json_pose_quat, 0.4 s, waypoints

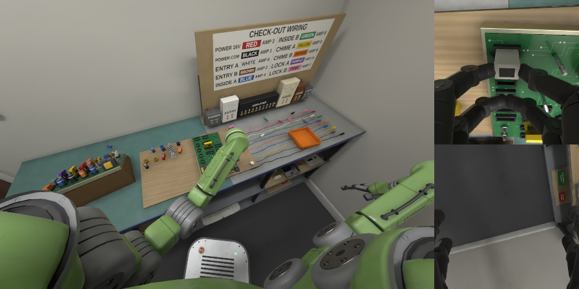R 318 -542 126, 0 0 -100, 98 20 0, 126, tips 18 -74 147, 18 74 147, -18 74 147, -18 -74 147. L 511 -8 74, 25 11 -96, -38 92 0, 19, tips 18 17 146, 18 -18 146, -18 -5 141, -18 4 142. Base. Camera 106 5 721, 62 6 -79, 9 -100 0
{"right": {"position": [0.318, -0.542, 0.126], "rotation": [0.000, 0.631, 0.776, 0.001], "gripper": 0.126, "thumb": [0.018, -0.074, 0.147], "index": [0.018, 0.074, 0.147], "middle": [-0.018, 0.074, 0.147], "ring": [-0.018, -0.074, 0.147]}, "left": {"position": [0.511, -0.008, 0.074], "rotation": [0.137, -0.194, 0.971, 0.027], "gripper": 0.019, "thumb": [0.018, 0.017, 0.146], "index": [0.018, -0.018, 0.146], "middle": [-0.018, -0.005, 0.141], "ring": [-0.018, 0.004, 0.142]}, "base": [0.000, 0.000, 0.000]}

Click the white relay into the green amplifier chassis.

{"right": {"position": [0.318, -0.543, 0.126]}, "left": {"position": [0.511, -0.008, 0.057], "rotation": [0.135, -0.194, 0.971, 0.028], "gripper": 0.004, "thumb": [0.018, -0.011, 0.132], "index": [0.018, 0.021, 0.123], "middle": [-0.018, 0.019, 0.126], "ring": [-0.018, -0.020, 0.126]}}
